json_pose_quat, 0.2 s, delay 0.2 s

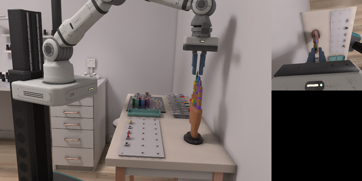R 741 -43 252, -1 0 -100, -93 -36 1, 13. Base. Camera 872 -884 361, -39 89 -22, 91 41 3
{"arm": {"position": [0.741, -0.043, 0.252], "rotation": [0.004, 0.825, -0.565, -0.002], "gripper": 0.013}, "base": [0.000, 0.000, 0.000]}

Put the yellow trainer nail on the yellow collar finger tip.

{"arm": {"position": [0.735, -0.045, 0.277], "gripper": 0.018}}
